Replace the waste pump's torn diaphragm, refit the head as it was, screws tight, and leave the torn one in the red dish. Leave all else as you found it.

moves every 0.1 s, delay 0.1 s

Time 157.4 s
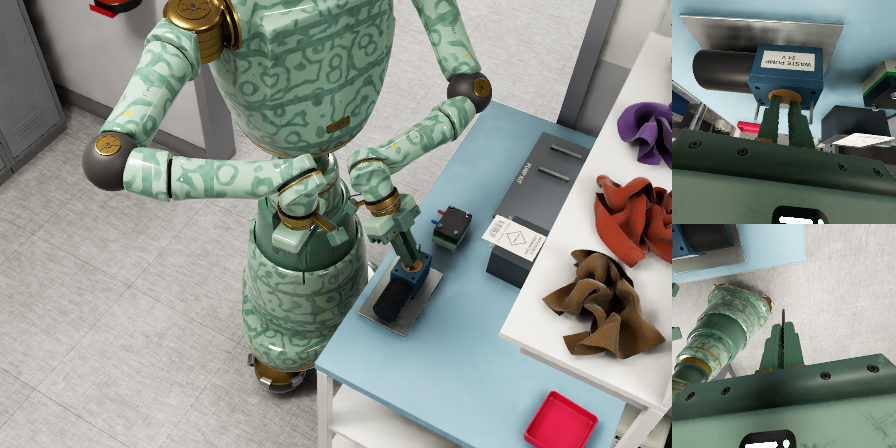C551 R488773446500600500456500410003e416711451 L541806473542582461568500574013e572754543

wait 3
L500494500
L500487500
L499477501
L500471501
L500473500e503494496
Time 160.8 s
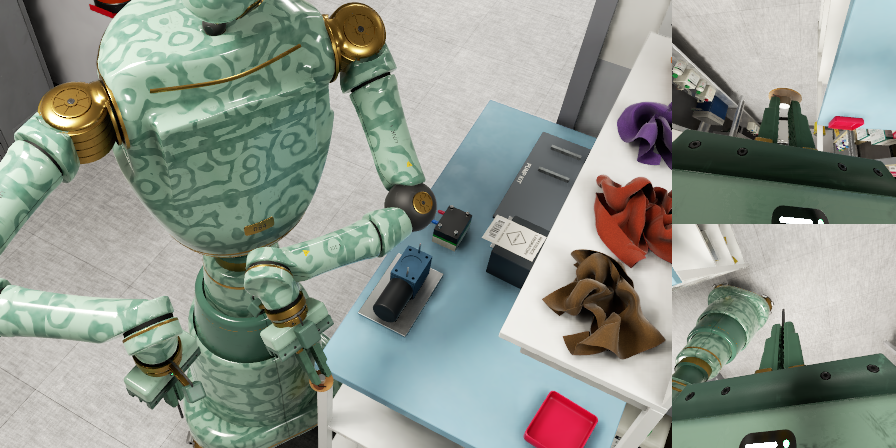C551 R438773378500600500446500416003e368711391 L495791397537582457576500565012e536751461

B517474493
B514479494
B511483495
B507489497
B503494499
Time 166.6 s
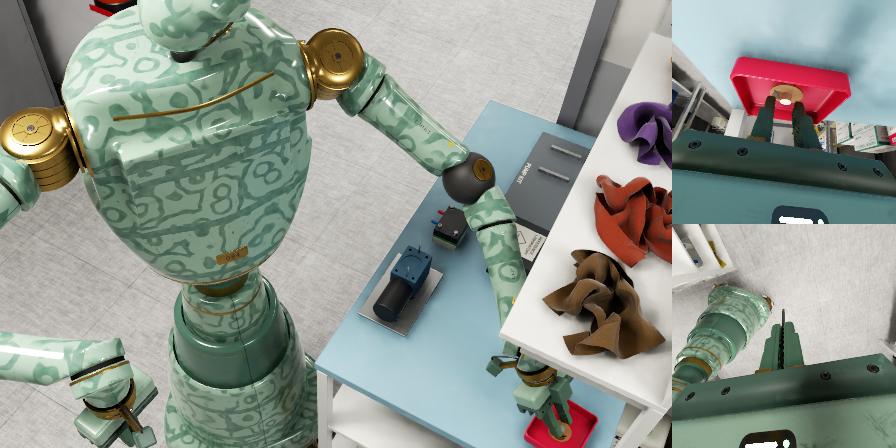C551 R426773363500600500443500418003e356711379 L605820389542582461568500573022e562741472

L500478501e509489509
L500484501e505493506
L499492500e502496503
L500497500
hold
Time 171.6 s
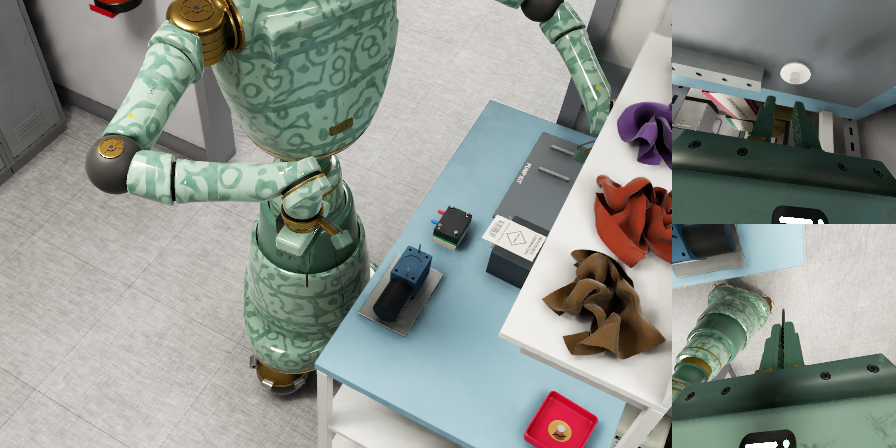C551 R489773445500600500457500410003e418711449 L672811521549582470551501586022e614733594

L503517506
L501520503500500500500
L500517501
L500512500
L500506500
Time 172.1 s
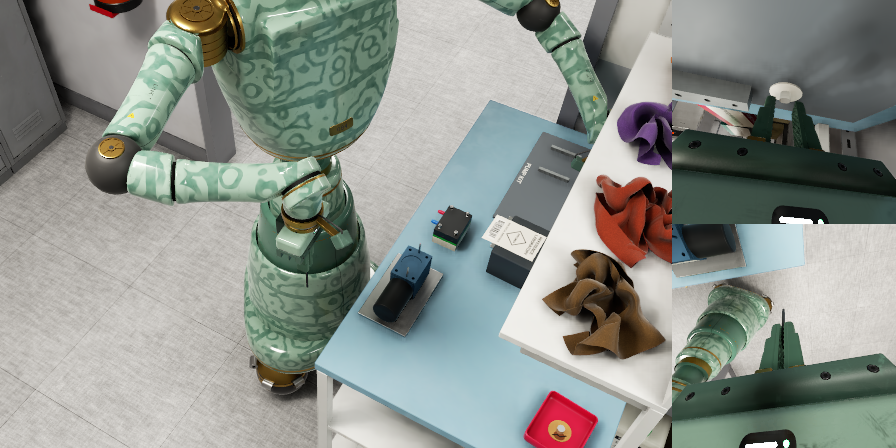C551 R489773445500600500457500410003e418711449 L673820523549582471551500586022e612737592

hold
hold
L499500500500500500477
hold
hold
hold
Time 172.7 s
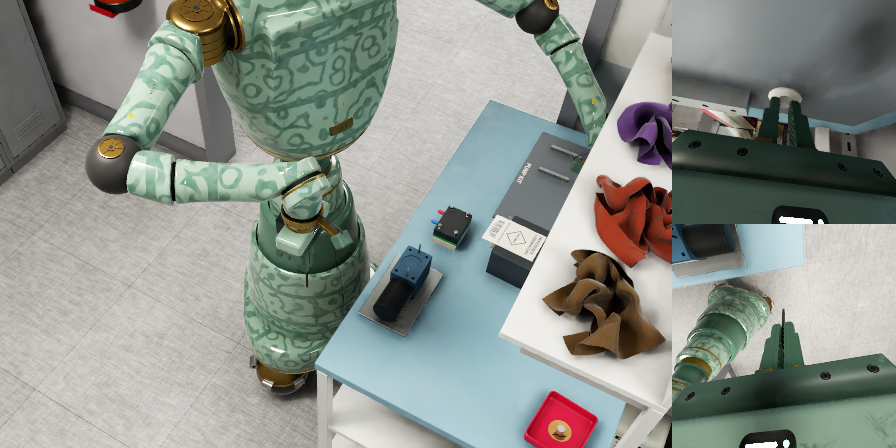C551 R489773445500600500456500410003e418711449 L673821523549582471551500586013e612738591

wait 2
L500490500
L498479500
L489470496e507482515
L476467490500501500500
L461473483500502500500
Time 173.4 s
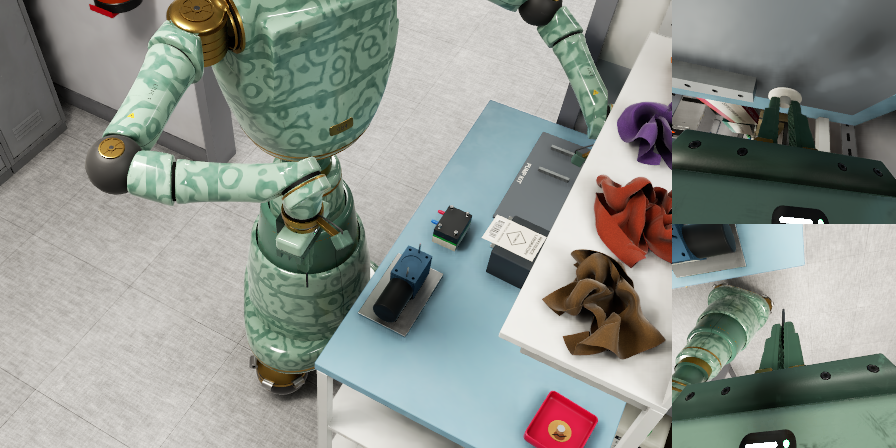C551 R489773445500600500456500410003e418711449 L671814522550582471551500586012e613733595

L450480478500503500500
L445485476
L443485475500503500500
L443485476500503501500e500503489
L443485476500503501500
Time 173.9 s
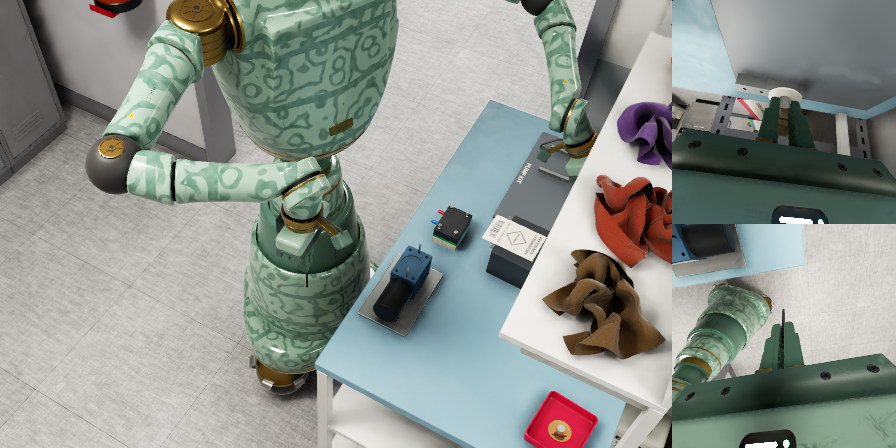C551 R489773445500600500456500410003e418711449 L645802512548582469555500584012e614732598

L443484475500503500500
L443485475501503500500
L443484475501503500500
L444484476500503500500e493511467
L443484476e491510463
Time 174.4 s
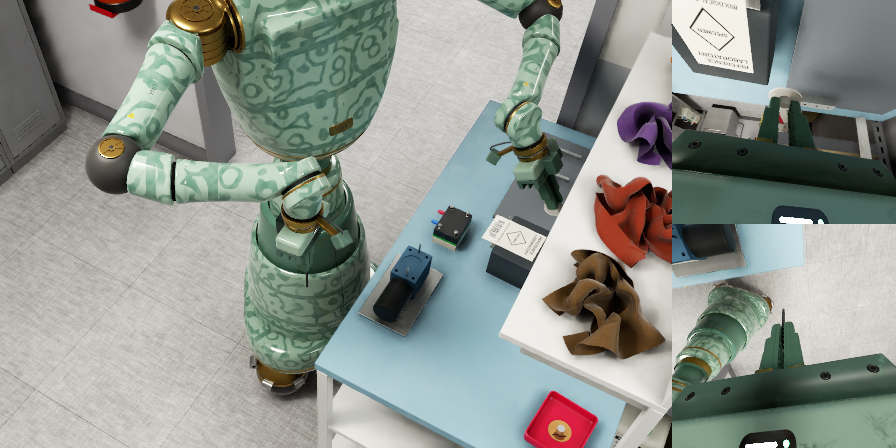C551 R489773445500600500456500410003e418711449 L614794500546582467559499581012e612736587

L443485476500502500500
L443485475500503500500
L443485476500504500500
L443486476500503500500e475509455
L444490476500503500500e472507455
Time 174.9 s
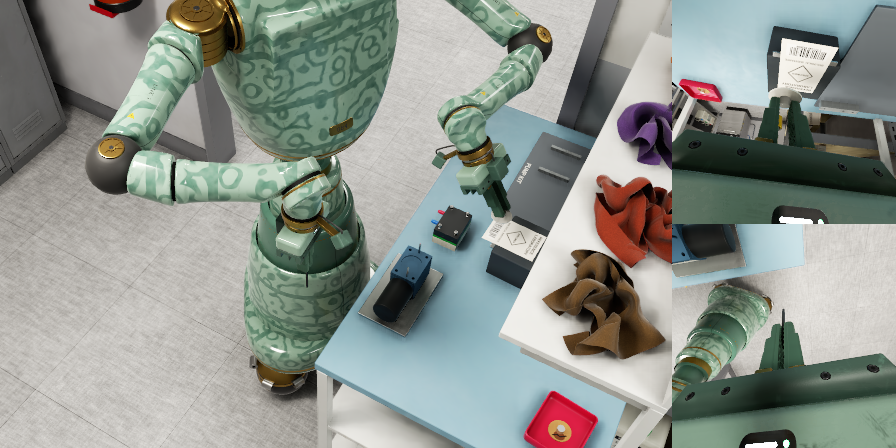C551 R489773445500600500457500410003e418711449 L583785488545582464563500578012e603743565

L443497476500503500500e466509457
L443504476500503500500e462510461
L446514478500503500500e460510468
L451522481e462511475
L465522487499502500500e472508485
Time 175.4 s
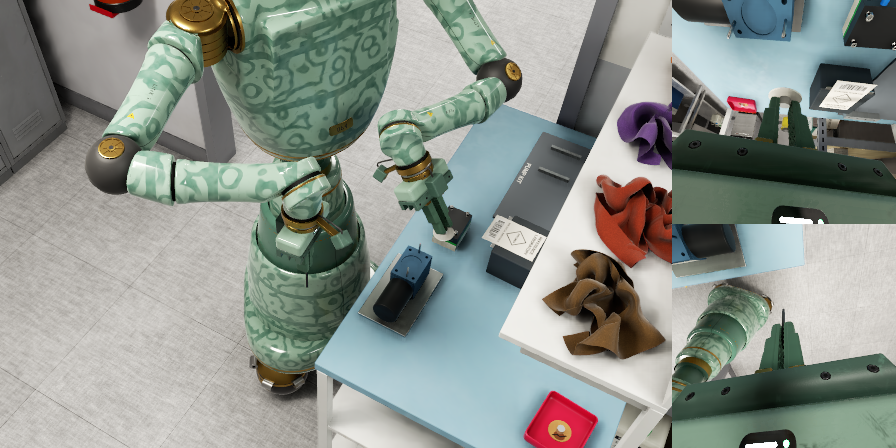C551 R489773445500600500457500410003e418711449 L553785476543582463567499574012e584748544

L479518492e484505493
L491510497499502501500
hold
L501500501
hold
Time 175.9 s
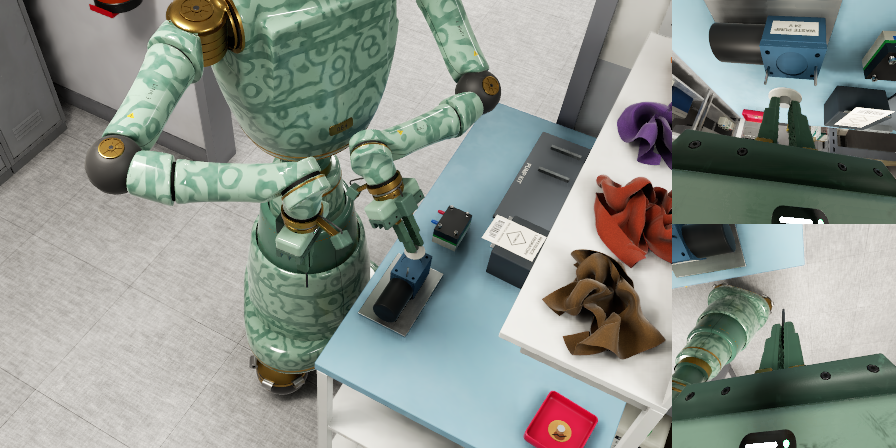C551 R489773445500600500457500410003e418711449 L542793472542582460569500573012e576750539

L500501500
L499505502501499500500
L498510504
L499517503
L500521502
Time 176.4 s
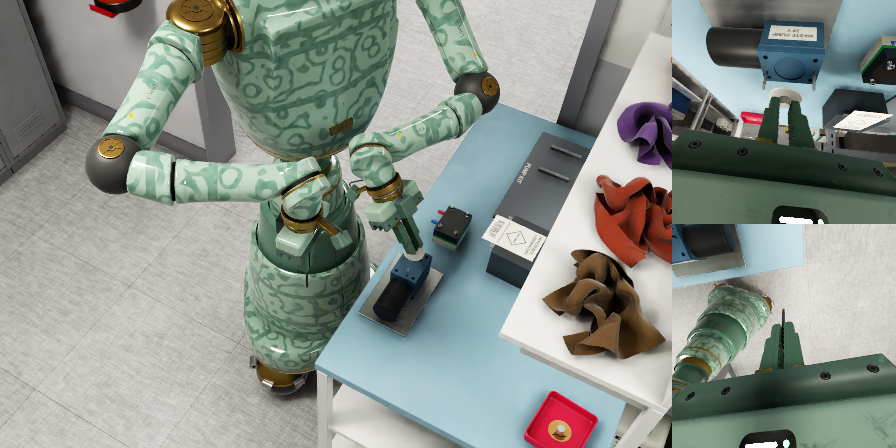C551 R489773445500600500456500410003e418711449 L542795473542582462568499573012e575751540

L500520501
L500514501
L500507501
hold
hold
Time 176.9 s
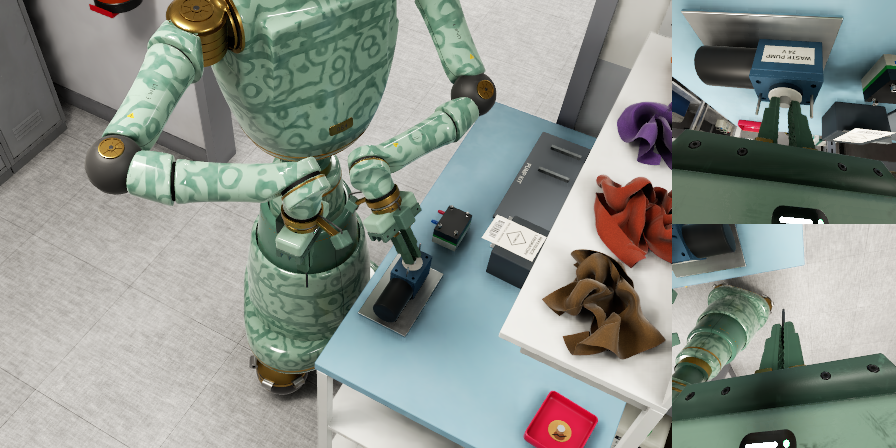C551 R489773445500600500456500410003e418711449 L542804473542582461568499573012e574753541

L499502500
L499504500
L500505501
L500504501
hold
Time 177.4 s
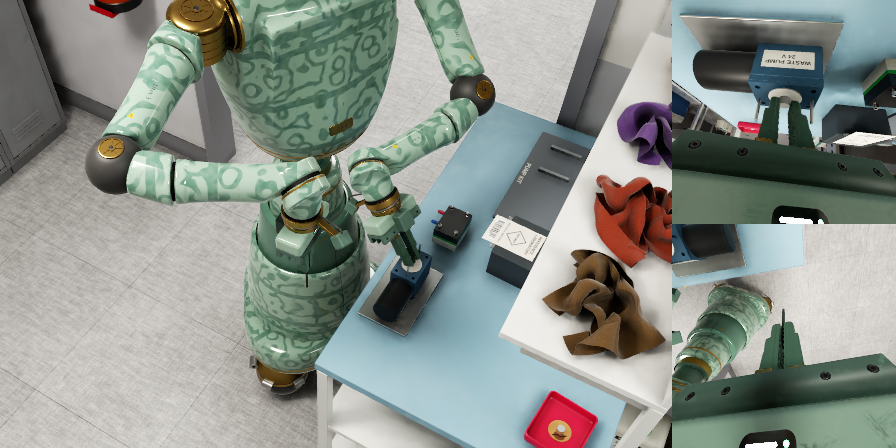C551 R489773445500600500457500410003e418711449 L541806473542582461568499573012e574754541

L500502500500500500510
L500502500500500500508
hold
L499499501
hold
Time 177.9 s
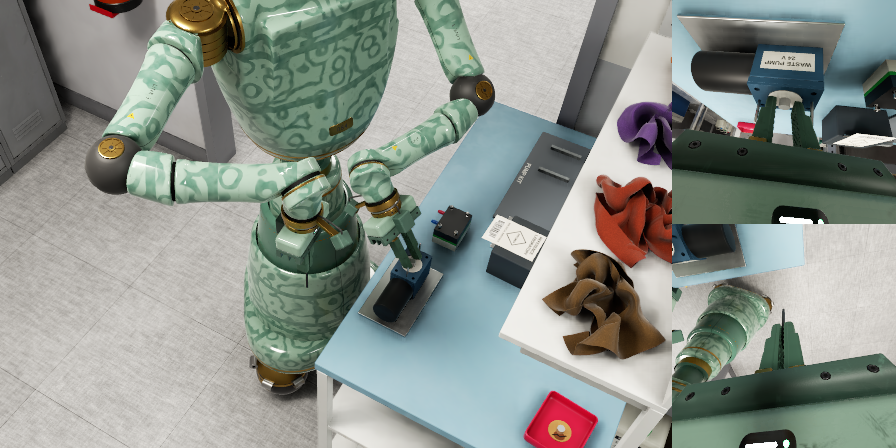C551 R489773445500600500457500410003e418711449 L542806473542582461568499573020e573754541

hold
hold
L500490500e503496497
L501479501e506494497
L506470507501499501500e511494502
L512466515502498504500
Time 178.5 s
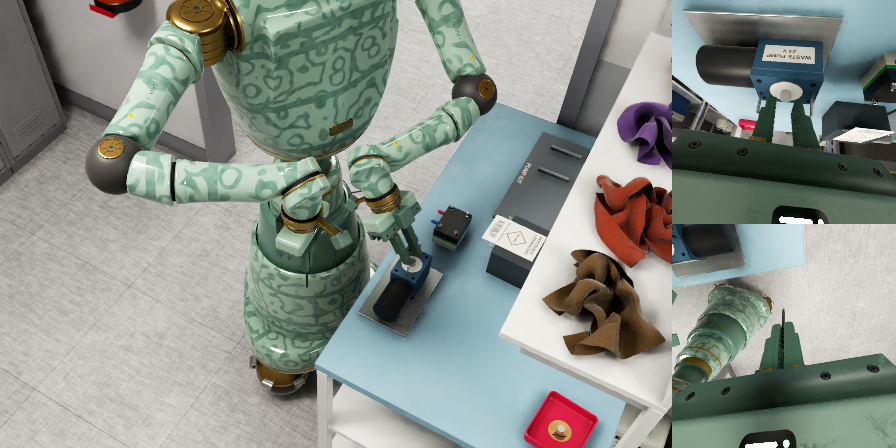C551 R489773445500600500456500410003e418711449 L541802473542582461568500573020e575752541

L524475529505495508500
L536488543508493511540
L541499550509492513540e542495543
L540508549509491513540e539494547
L533524542510491513536
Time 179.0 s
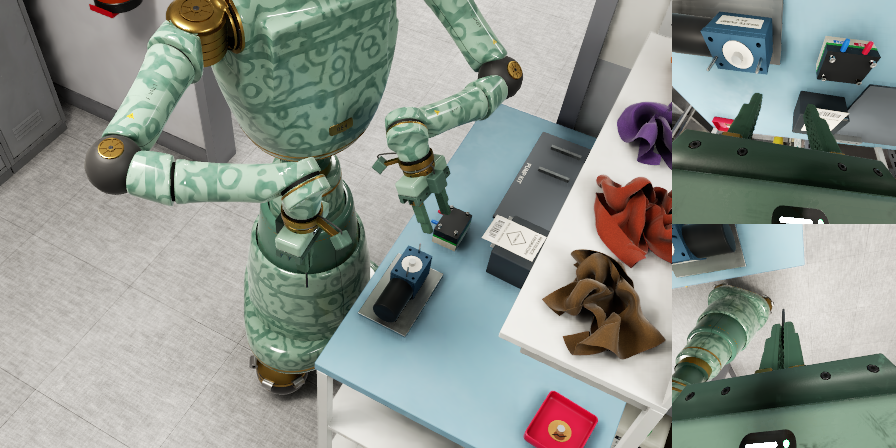C551 R489773445500600500457500410003e418711449 L556792490531591473562502579060e591751555

L526537535510492512500
L516536523508493509500
L507527512505495506500
L503514504
L501504501
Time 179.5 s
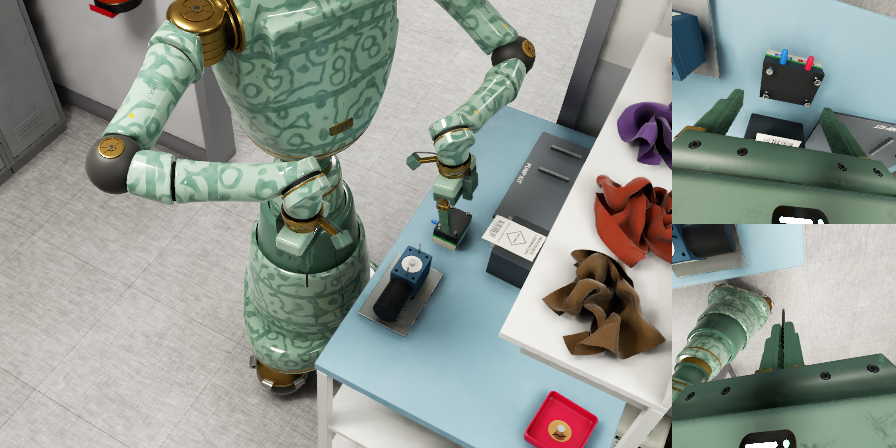C551 R489773445500600500456500410003e418711449 L568807505516598491551500586096e598753571

hold
hold
L499509502501500500500
L498520503
L498528503500501500500
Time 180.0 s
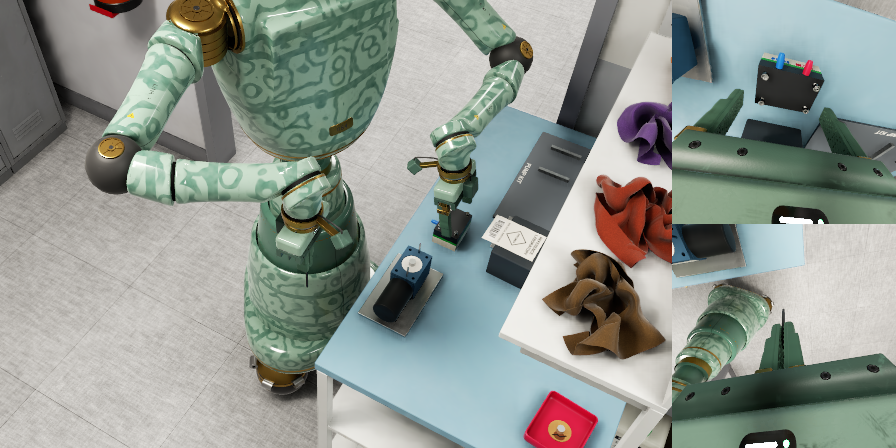C551 R489773445500600500457500410003e418711449 L568811505515599492550499586096e598754572

L499531504
L499526503
L499517501
L499508500
hold
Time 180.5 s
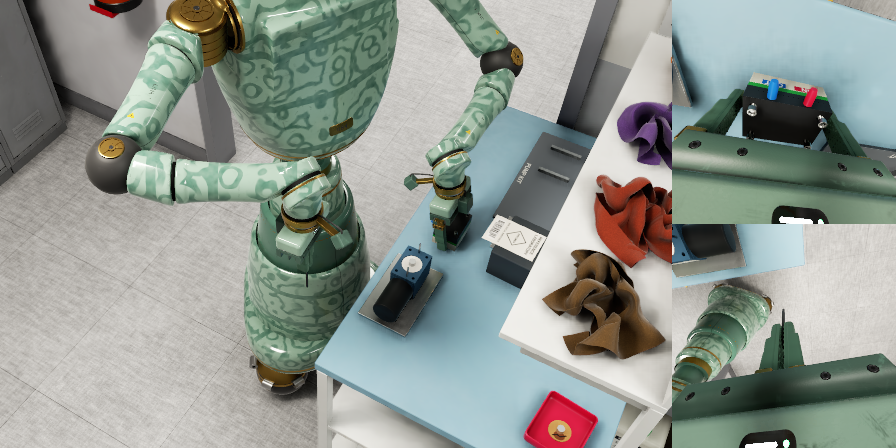C551 R489773445500600500457500410003e418711449 L567824506515598492551499586096e594758574

hold
L500499501500500500460
L500500500500500500460
L500500500500500500460
L500500500500500500490
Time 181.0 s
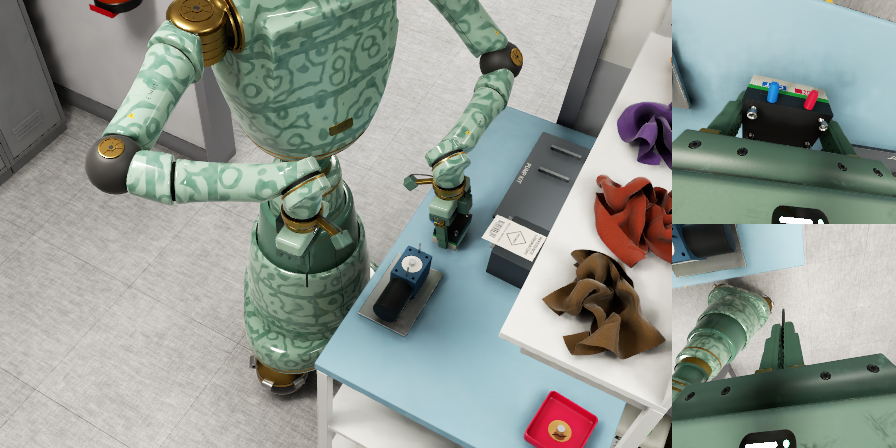C551 R489773445500600500457500410003e418711449 L567824506515598492551499586080e594759574

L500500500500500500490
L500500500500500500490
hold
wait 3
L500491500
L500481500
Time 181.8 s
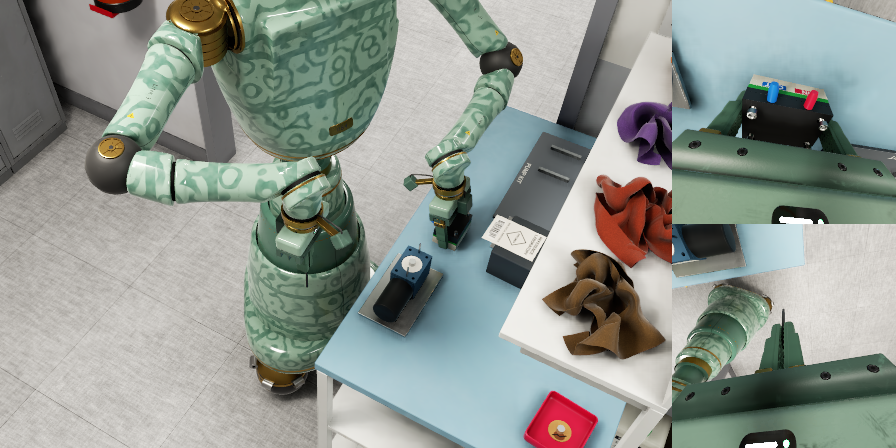C551 R489773445500600500456500410003e418711449 L567824506515599492551499586080e594759574

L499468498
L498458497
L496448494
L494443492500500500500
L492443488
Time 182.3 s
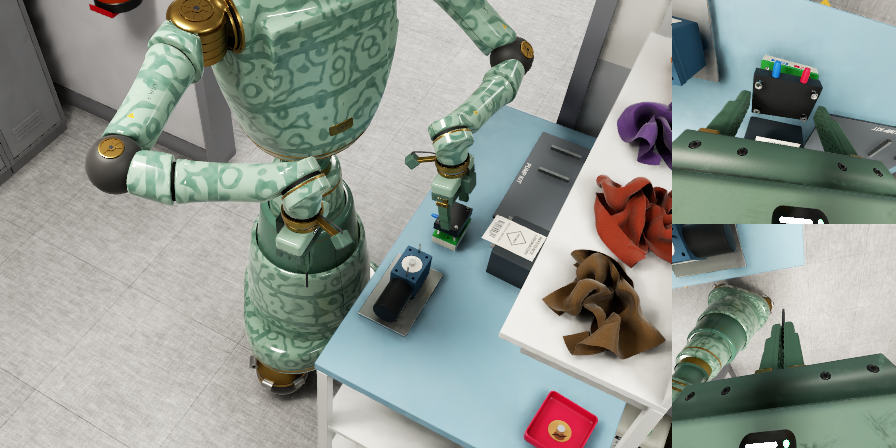C551 R489773445500600500456500410003e418711449 L566803505515598491551500586073e598753571

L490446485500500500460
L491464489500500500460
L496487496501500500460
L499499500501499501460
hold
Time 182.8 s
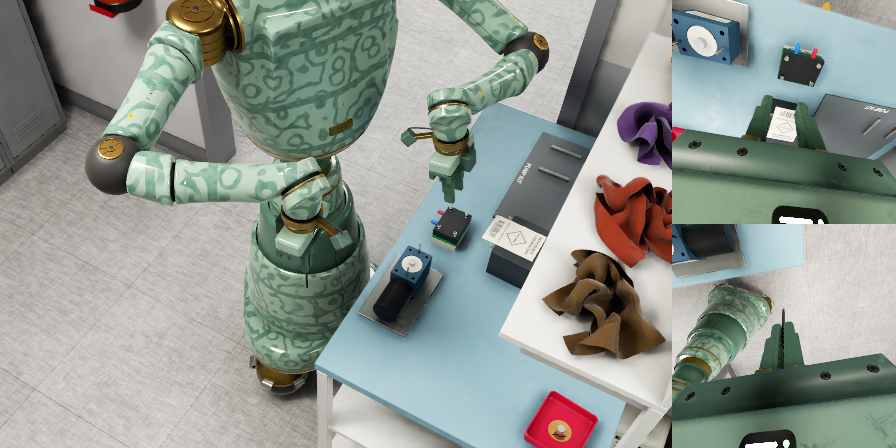C551 R489773445500600500457500410003e418711449 L563785500515598492551499586015e602742560

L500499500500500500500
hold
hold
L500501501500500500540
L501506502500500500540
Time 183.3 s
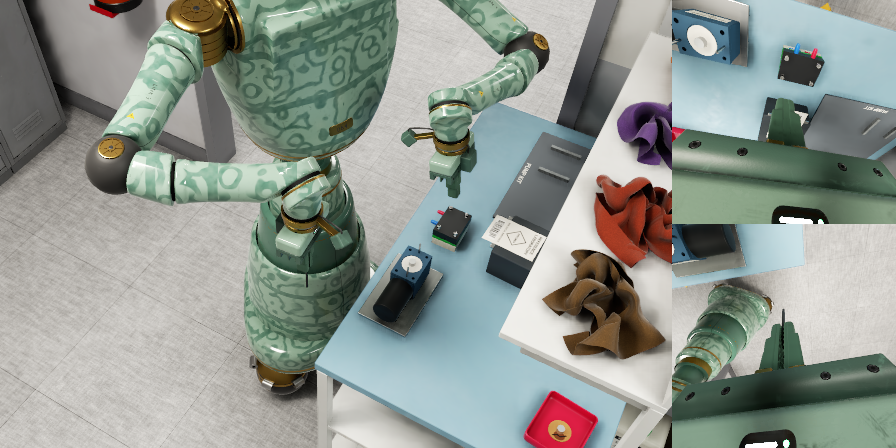C551 R489773445500600500457500410003e418711449 L563785500515599492551499586003e602741559

L502513504500500500540
L504524507500500500540
L507535510500500500538
L508540511
L507539511
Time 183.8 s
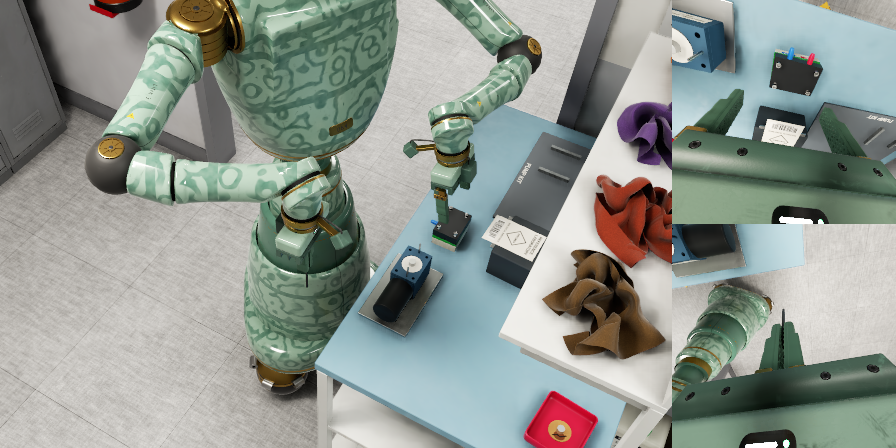C551 R489773445500600500456500410003e418711449 L565797503515599492551499586096e600748565

L504529508
L503517506499500500500
L502508503
hold
hold
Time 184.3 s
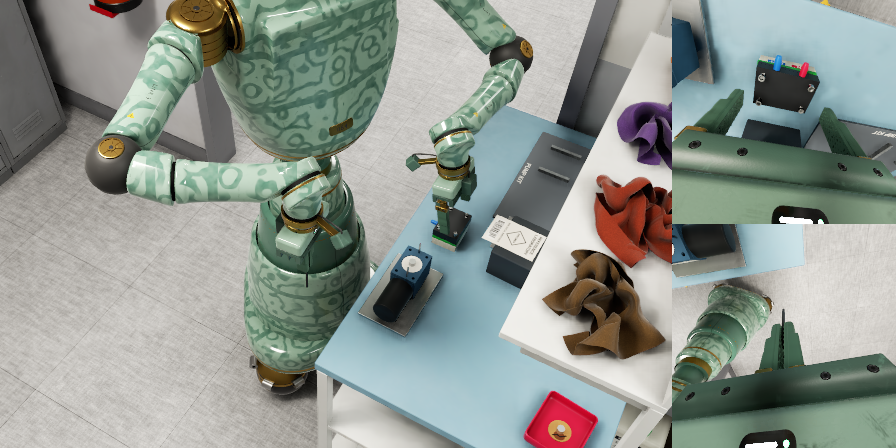C551 R489773445500600500456500410003e418711449 L567809506515599491551500586096e598754573

hold
L499499500
L499501500
L500509500
L500518500500501500500
L500526500
L500530500500501499500
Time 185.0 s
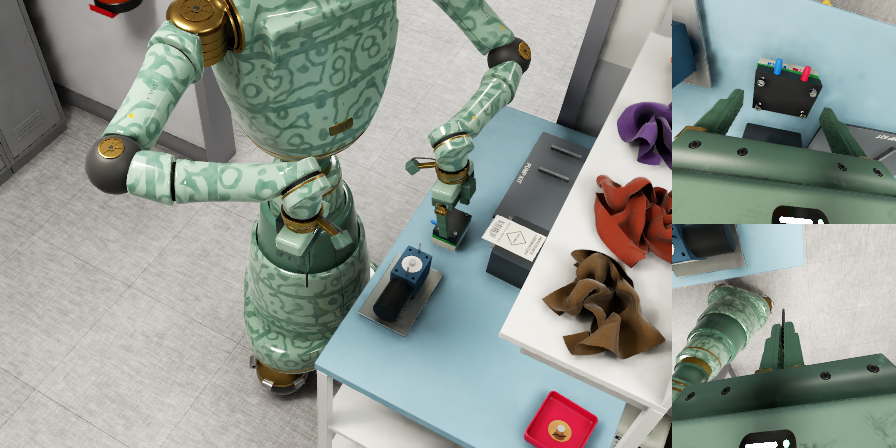C551 R489773445500600500457500410003e418711449 L567813506515599491551500586096e597755573

L500525501
L500517500
L500508500
hold
hold
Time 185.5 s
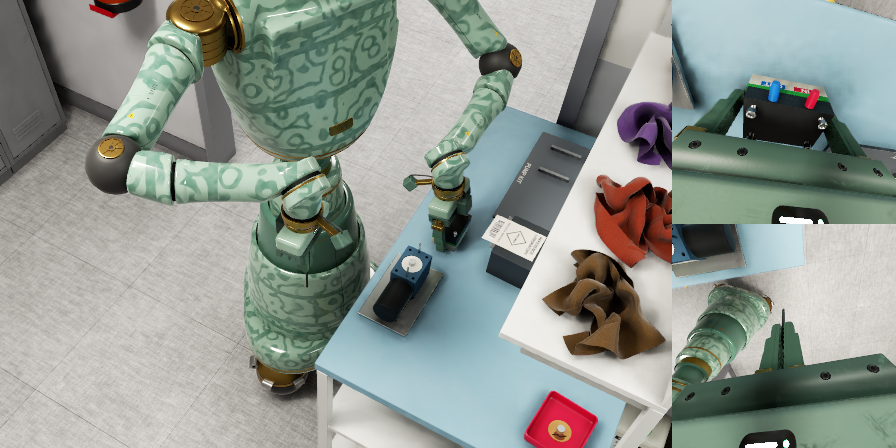C551 R489773445500600500457500410003e418711449 L567824506515598491552500586096e593759574

L500500501500500500460
L500500501500500500460
L500499501500500500460
L500499500500500500490
L500499500500500500490
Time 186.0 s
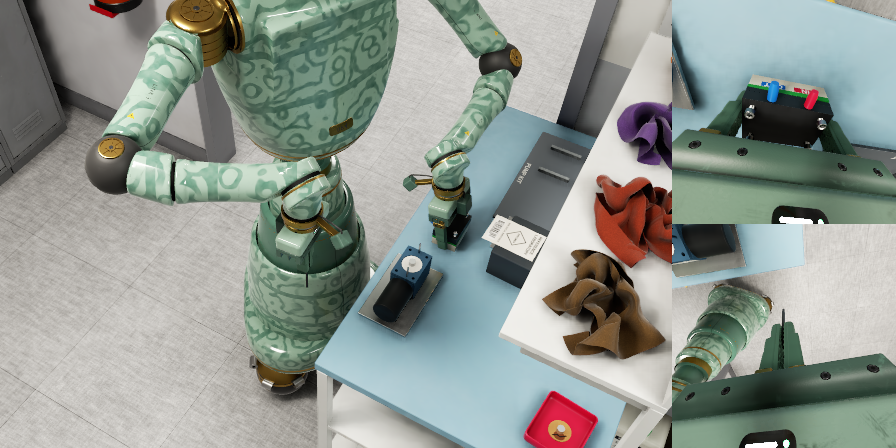C551 R489773445500600500456500410003e418711449 L567824506515598491552500586080e593759574

L500499500500500500490
hold
hold
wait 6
L499490500
L499480499
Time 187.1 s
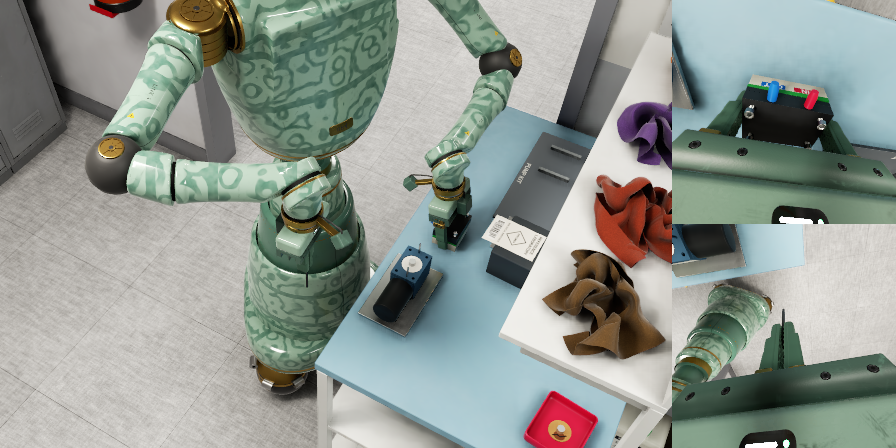C551 R489773445500600500456500410003e418711449 L567824506515598491552500586080e593759574

L499468498
L498458498
L496449495
L494444492500500500500
L492441489
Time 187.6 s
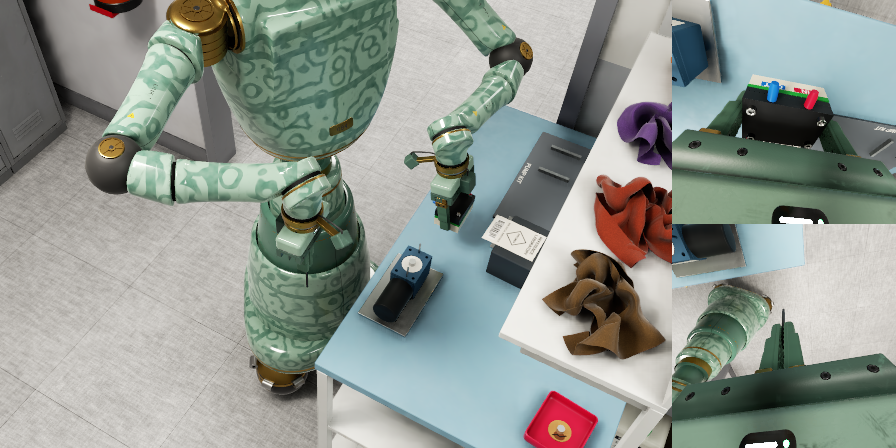C551 R489773445500600500456500410003e418711449 L566803504515598491552500585080e597754571

L489442485
L483448478500499500500
L478455471
L472464463e487464451
L469476458
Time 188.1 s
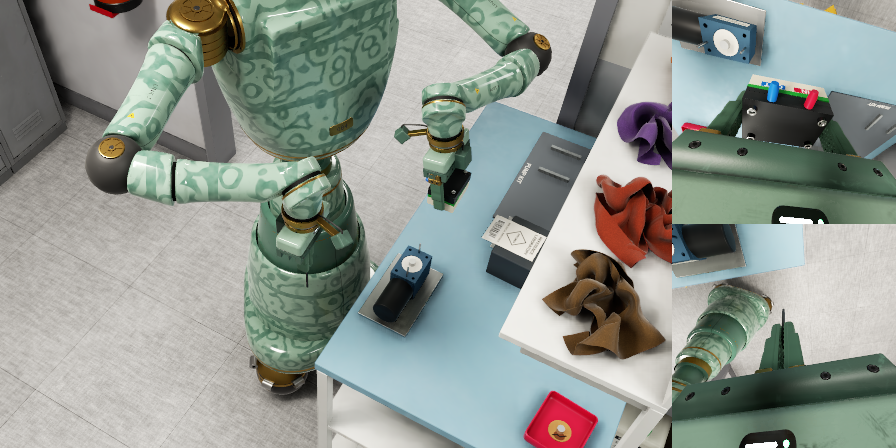C551 R489773445500600500456500410003e418711449 L557776493516598491551499586080e600737552

L470500460
L472523464
L479539473
L485545482499500500500e470534498
L492538491
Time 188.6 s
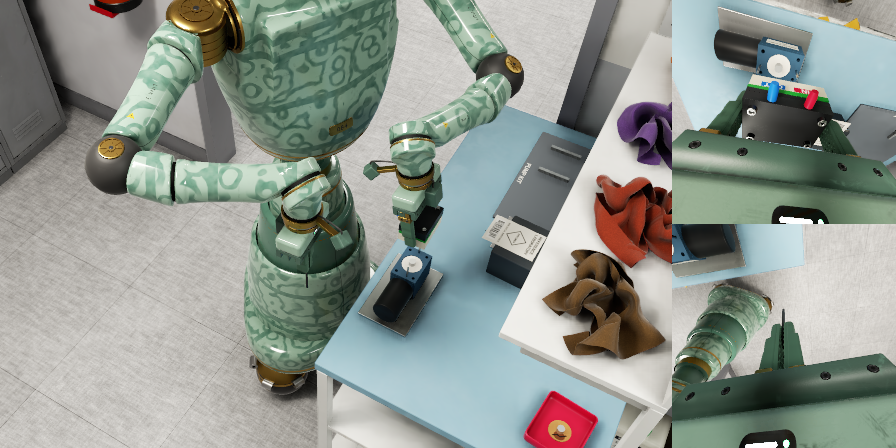C551 R489773445500600500457500410003e418711449 L543784475516598492551499586080e583736534

L496526496
L498512499
hold
hold
hold
hold
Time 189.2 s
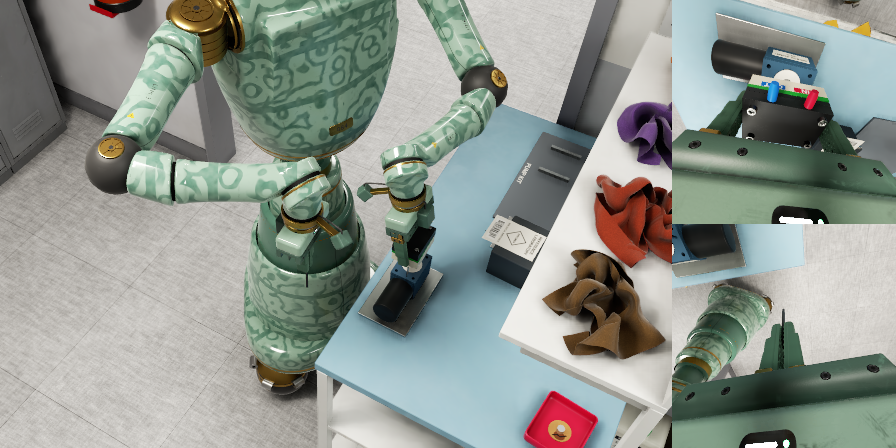C551 R489773445500600500456500410003e418711449 L541794473516598491551500586080e577744535

hold
L500500501
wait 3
L501503501
L501507501500500499500
L501508501
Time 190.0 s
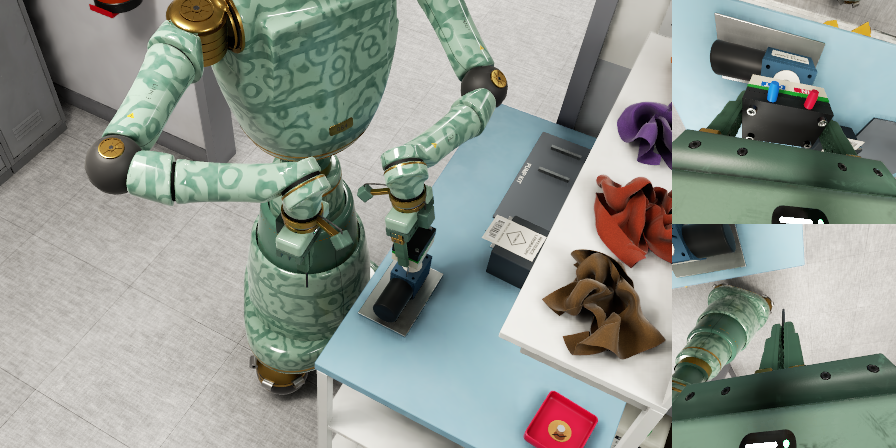C551 R489773445500600500456500410003e418711449 L541795473516598491551500586080e577745536

L500507500
L500507500
L500505501
L500503501
hold
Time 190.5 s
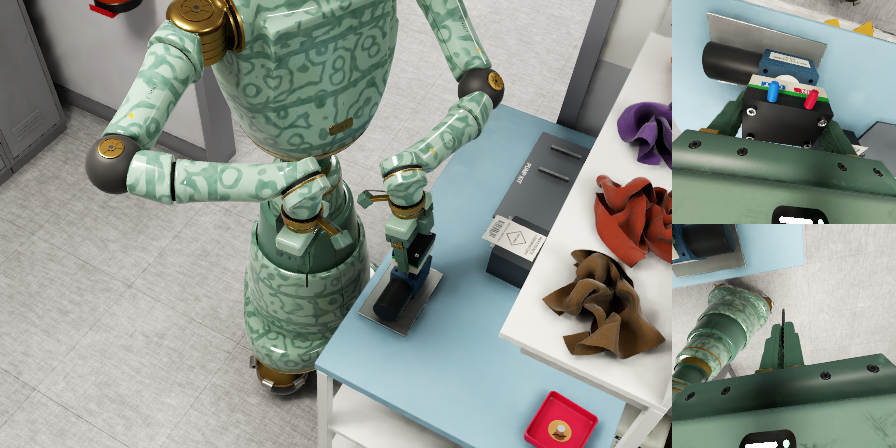C551 R489773445500600500457500410003e418711449 L542799473516598491551499586080e576746536

hold
L500497500
L500490500
L500486500
L499487501
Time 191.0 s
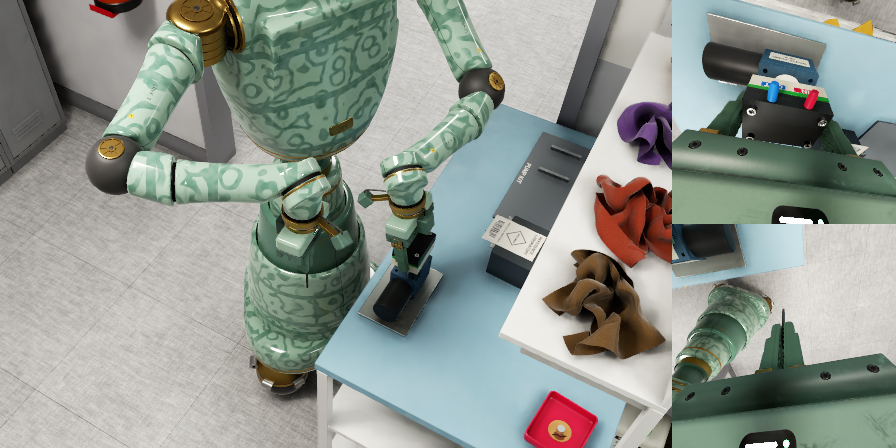C551 R489773445500600500457500410003e418711449 L542798473516598491552499586080e576746536

hold
L500496500
hold
hold
hold
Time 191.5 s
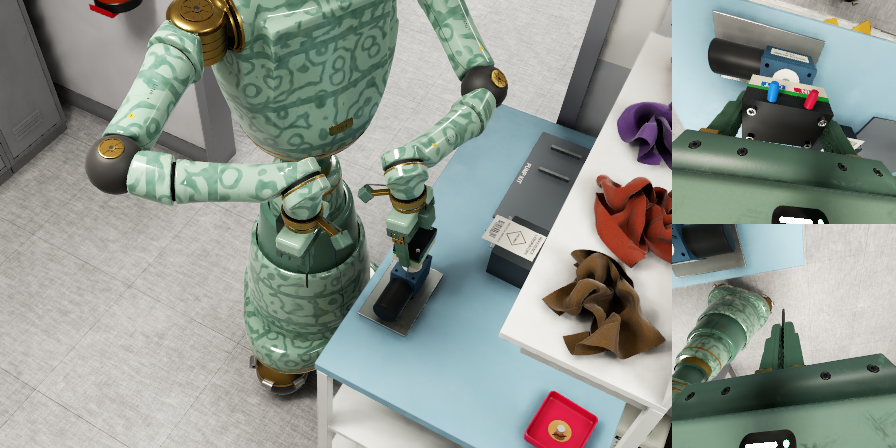C551 R489773445500600500456500410003e418711449 L542795473516598491551499586080e577744536

L499503501500502500500
L499507501500503500500
L499508501500502500500
L500507501
L500506501
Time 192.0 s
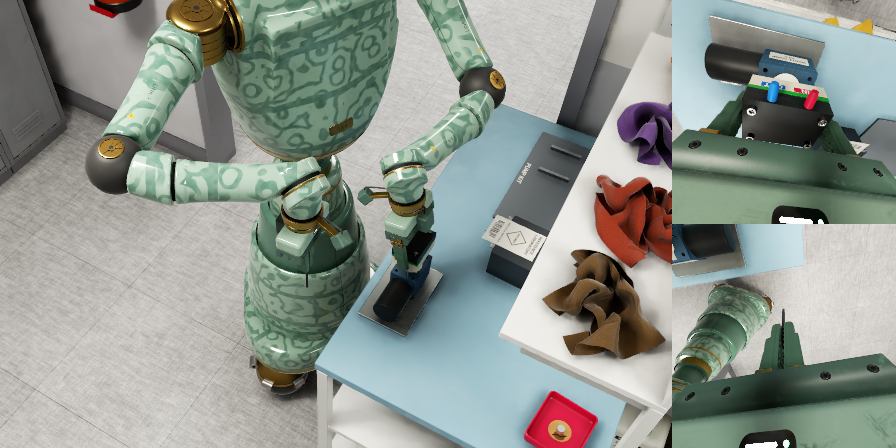C551 R489773445500600500456500410003e418711449 L542798473516598491554499584080e577746536

L500505501
L500503501
L499500500
hold
hold
hold
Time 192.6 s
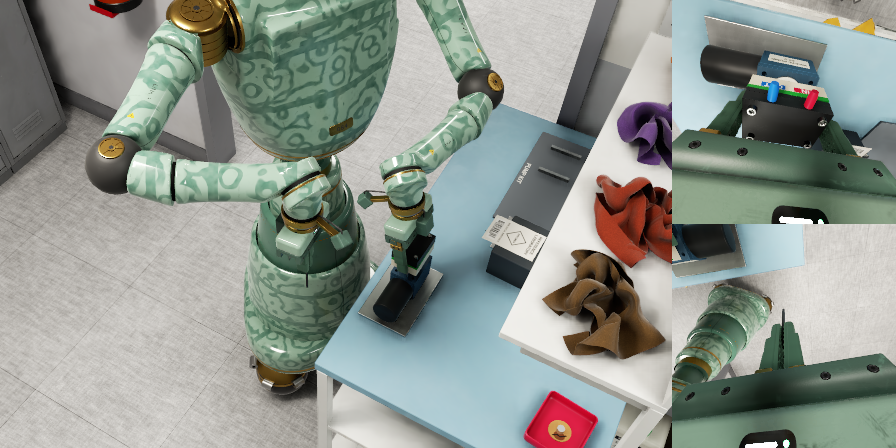C551 R489773445500600500457500410003e418711449 L542800473516598491554499584080e576747537

hold
L500505501
L500511501500499500500
L499512500
L499508500
L499506501
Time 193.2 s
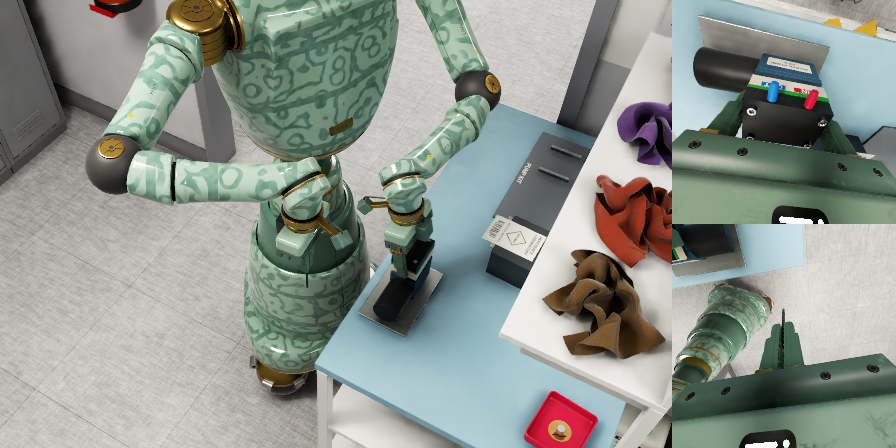C551 R489773445500600500457500410003e418711449 L542804473517598491553499585080e575748537

L499505501
hold
L500504501
L500504501
hold
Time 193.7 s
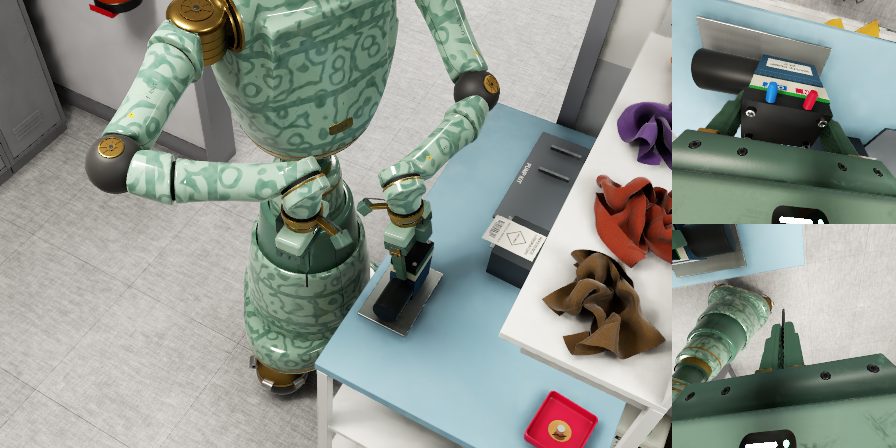C551 R489773445500600500456500410003e418711449 L541805473517598491553499585082e575749538

hold
hold
hold
hold
hold
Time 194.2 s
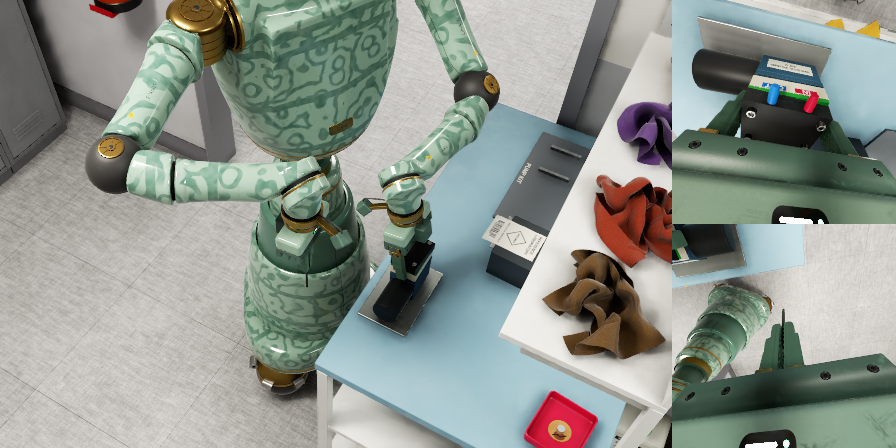C551 R489773445500600500457500410003e418711449 L541805473516598490553500585081e575749538

hold
hold
hold
hold
hold
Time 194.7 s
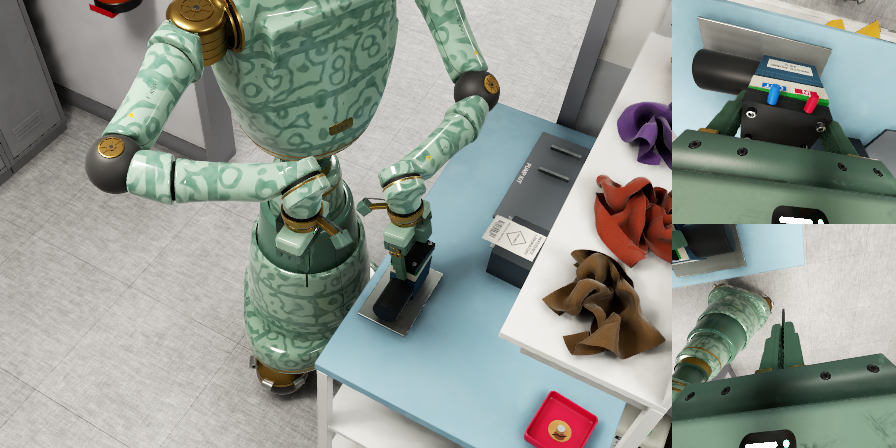C551 R489773445500600500457500410003e418711449 L541805473516598490553500585081e575749538

hold
hold
hold
hold
hold
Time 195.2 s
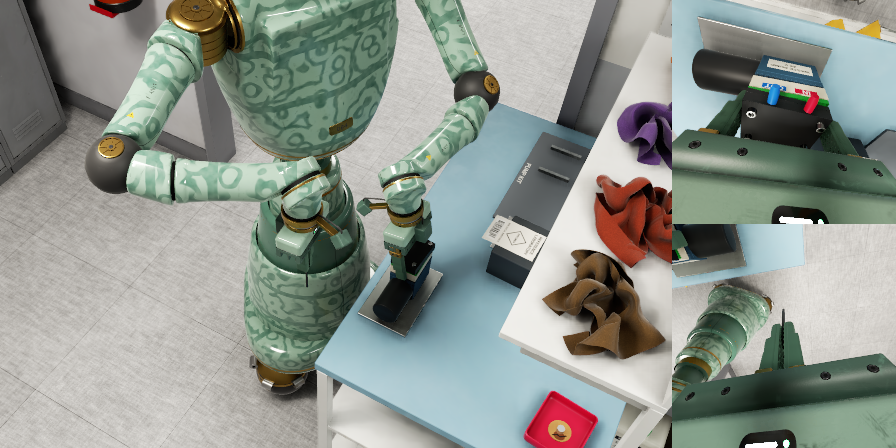C551 R489773445500600500456500410003e418711449 L541805473516598490553500585081e575749538

hold
hold
hold
hold
hold
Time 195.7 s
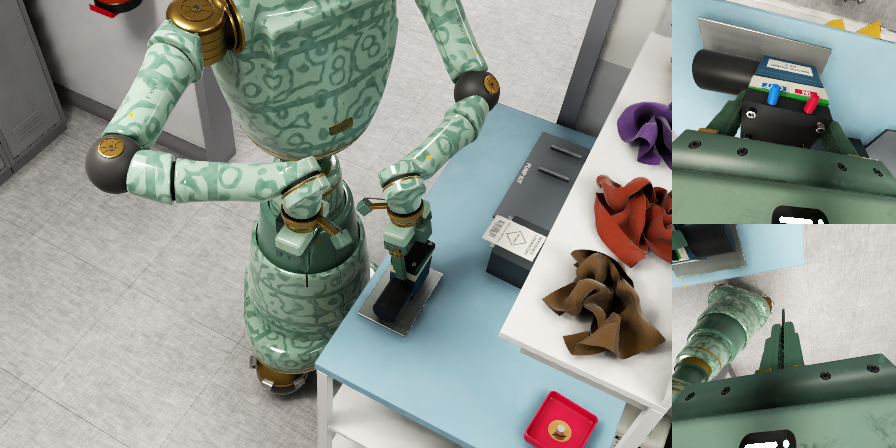C551 R489773445500600500456500410003e418711449 L541805473516598489553500585081e575749538

hold
hold
hold
hold
hold
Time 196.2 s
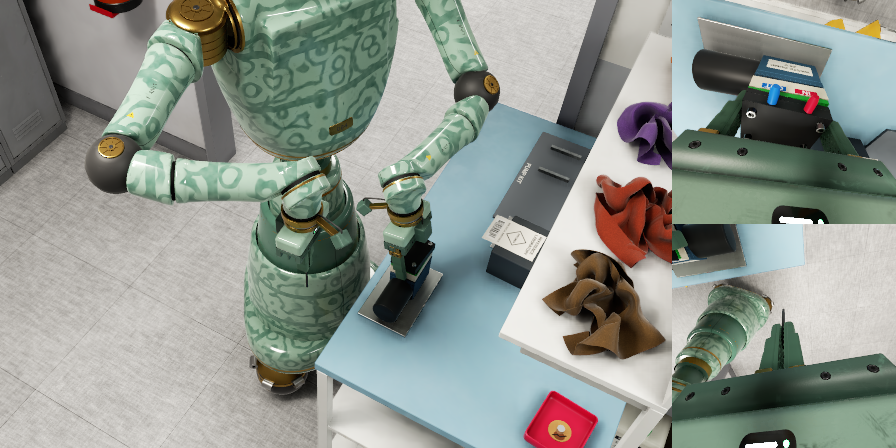C551 R489773445500600500457500410003e418711449 L541805473516598489553500585081e575749538

hold
hold
hold
hold
hold
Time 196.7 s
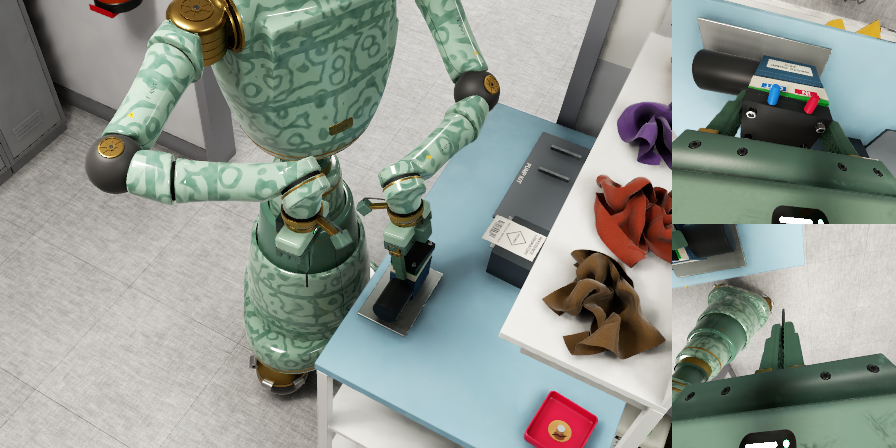C551 R489773445500600500457500410003e418711449 L541805473516598490553500585081e575749538

hold
hold
hold
hold
L500503501502500501500
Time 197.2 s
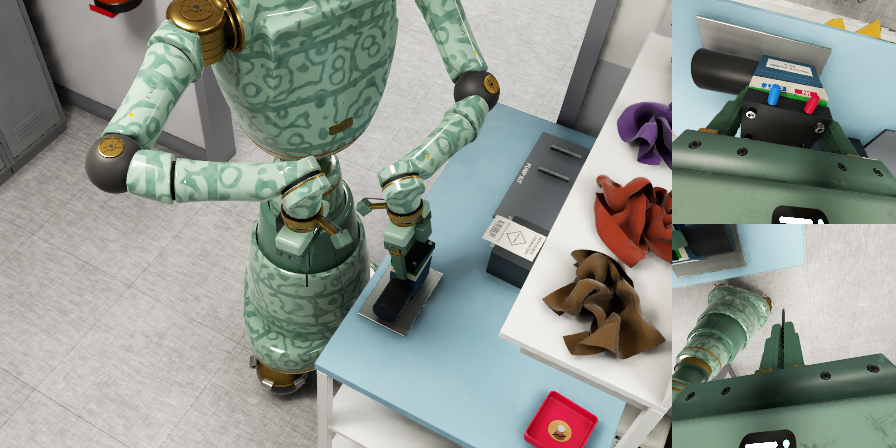C551 R489773445500600500457500410003e418711449 L541806473517598489553500585081e575749538

hold
hold
hold
hold
hold
